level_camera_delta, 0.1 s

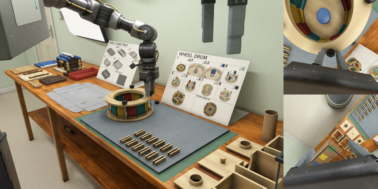R 134 81 464, 0 100 0, -10 0 99, 110. L 14 438 1180, 0 100 0, 55 0 84, 36. Base. Camera 552, -2 35 94, 100 6 0

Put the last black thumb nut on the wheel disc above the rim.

R500500500 L500499500500501500500 B500500500
